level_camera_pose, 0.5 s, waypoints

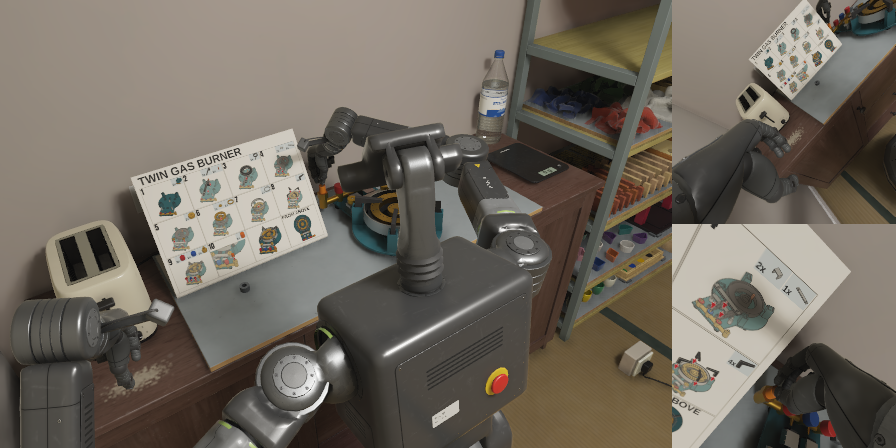R -80 721 1214, 0 100 0, -52 0 85, 0, tips 15 41 124, 23 56 125, 6 54 125, -10 40 65, -22 39 59. L -335 589 478, 0 100 0, 29 0 -96, 34, tips 15 -23 124, 23 -71 126, 6 -71 126, -10 -40 66, -22 -39 60. Base. Camera 847, -3 59 81, 100 5 0
R480680554500600500448500585000t500500500i500500500m500500500r500500500l500500500 L416647369500600500529500404034t500500500i500500500m500500500r500500500l500500500 B500500500

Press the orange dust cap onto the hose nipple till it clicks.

R481685553501600501447500585003t500497501i500501501m500501501r500500501l501499500 Lt500501500
